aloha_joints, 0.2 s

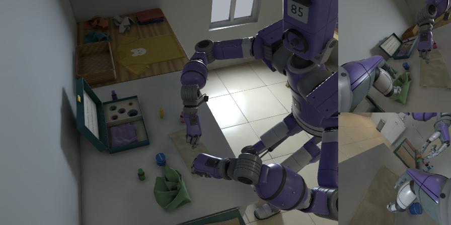R joints 101 40 -82 102 84 -51 -34, 509 -30 57, 20 -2 -98, 3 100 -1, 29, tips 15 16 124, 15 77 125, 7 43 74, -10 40 66. L joints 72 51 -25 106 79 -70 -12, 549 191 170, 12 -18 -98, -68 70 -22, 14, tips 15 -27 124, 15 -67 125, 6 -44 74, -10 -40 66. Torso joints 369. Base. Camera 750 624 971, -15 -68 -72, -96 27 -5
[1.248, 0.889, -0.432, 1.858, 1.380, -1.220, -0.214, 0.15, 0.015, -0.027, 0.124, 0.015, -0.067, 0.125, 0.006, -0.044, 0.074, -0.010, -0.040, 0.066, 1.766, 0.698, -1.435, 1.786, 1.458, -0.897, -0.590, 0.30, 0.015, 0.016, 0.124, 0.015, 0.077, 0.125, 0.007, 0.043, 0.074, -0.010, 0.040, 0.066, 0.369, 0.000, 0.000, 0.000]

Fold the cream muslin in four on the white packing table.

[1.226, 0.899, -0.410, 1.859, 1.413, -1.194, -0.288, 0.14, 0.015, -0.027, 0.124, 0.015, -0.068, 0.125, 0.006, -0.044, 0.075, -0.010, -0.040, 0.066, 1.736, 0.687, -1.433, 1.762, 1.505, -0.882, -0.765, 0.30, 0.015, 0.016, 0.124, 0.015, 0.077, 0.125, 0.007, 0.043, 0.075, -0.010, 0.041, 0.065, 0.369, 0.000, 0.000, 0.000]
